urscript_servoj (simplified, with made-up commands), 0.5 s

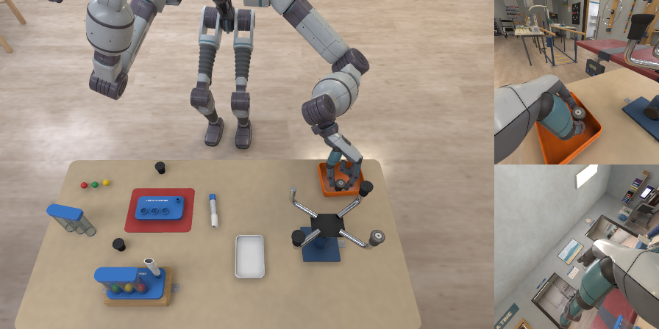R joints 94 17 -14 130 3 -76 106, 739 -128 596, 75 64 17, 59 -76 27, 119, tips 21 -14 152, 30 130 154, 6 130 155. L joints 65 53 -19 104 16 -91 110, 818 540 31, 55 -6 -84, -12 -99 0, 12, tips 23 -36 153, 24 -81 155, 9 -56 79. Torso joints 283. Base. Camera 1459 323 1019, -56 -8 -82, -13 99 -1
right: servoj([1.6362, 0.2991, -0.2488, 2.2615, 0.0447, -1.3341, 1.8446])
right: rq_move(0)
right: set_thumb([0.021, -0.014, 0.152])
right: set_index([0.030, 0.130, 0.154])
right: set_middle([0.006, 0.130, 0.155])
left: servoj([1.1286, 0.9210, -0.3256, 1.8231, 0.2728, -1.5877, 1.9181])
left: rq_move(230)
left: set_thumb([0.023, -0.036, 0.153])
left: set_index([0.024, -0.081, 0.155])
left: set_middle([0.009, -0.056, 0.079])
set_torso([0.283])
set_base([0.000, 0.000, 0.0000])

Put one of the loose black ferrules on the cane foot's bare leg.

left: servoj([1.1883, 0.9346, -0.3261, 1.8404, 0.3068, -1.6437, 1.8943])
left: rq_move(176)
left: set_thumb([0.022, -0.018, 0.153])
left: set_index([0.021, -0.098, 0.155])
left: set_middle([0.009, -0.055, 0.090])
